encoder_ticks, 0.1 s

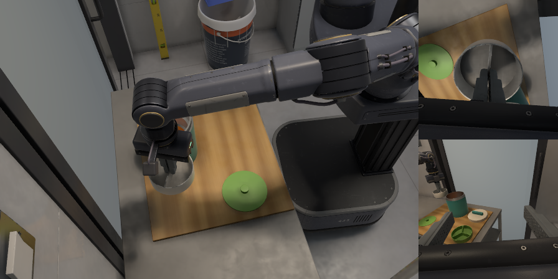R joints 69 -13 -6 144 69 87 29, 292 -272 1122, 85 52 -11, 52 -85 0, 110. L joints 25 54 30 51 135 -80 75, 617 365 955, 0 0 -100, 95 -30 0, 2. Torso joints 533. Base. Camera 531 801 1685, -1 -56 -83, -99 10 -6
2827,1904,1983,3688,2832,3040,2383,110,2330,2660,2394,2631,3586,1137,2898,2,533,0,0,2048

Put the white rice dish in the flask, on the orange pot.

2827,1904,1983,3688,2832,3040,2383,110,2296,2640,2415,2620,3582,1088,2825,0,533,0,0,2048
